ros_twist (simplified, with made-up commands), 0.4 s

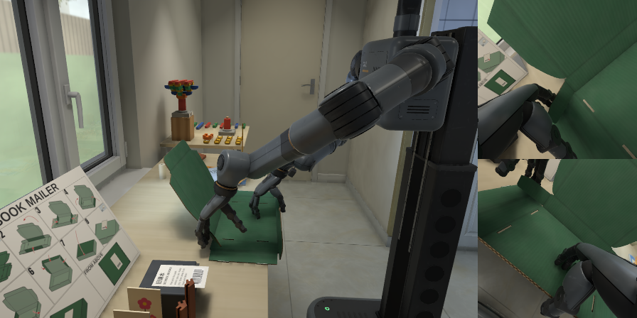R 408 -35 730, -25 0 -97, 97 3 -25, 74, tips 17 2 123, 28 91 125, 6 92 125, -17 93 121. L 550 188 761, -37 3 -93, -93 6 37, 96, tips 17 11 122, 29 -106 123, 6 -105 125, -18 -105 121. Base. Camera 467 1025 1242, 5 -96 -29, -100 -6 1

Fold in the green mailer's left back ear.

right_twist: {linear: {x: 0.000, y: 0.000, z: 0.000}, angular: {x: 0.00, y: 0.00, z: 0.00}}
right_gripper: {position: 0.078}
right_thumb: {thumb_x: 0.000, thumb_y: 0.001, thumb_z: 0.003}
right_index: {index_x: -0.001, index_y: -0.007, index_z: 0.002}
right_middle: {middle_x: 0.000, middle_y: -0.003, middle_z: -0.001}
right_ring: {ring_x: 0.000, ring_y: -0.004, ring_z: 0.000}
left_twist: {linear: {x: -0.071, y: -0.091, z: 0.052}, angular: {x: 0.00, y: 0.00, z: 0.00}}
left_gripper: {position: 0.096}
left_thumb: {thumb_x: 0.000, thumb_y: 0.000, thumb_z: 0.000}
left_index: {index_x: 0.000, index_y: 0.000, index_z: 0.000}
left_middle: {middle_x: 0.000, middle_y: 0.000, middle_z: 0.000}
left_ring: {ring_x: 0.000, ring_y: 0.000, ring_z: 0.000}
cmd_vel: {linear: {x: 0.000, y: 0.000}, angular: {z: 0.000}}
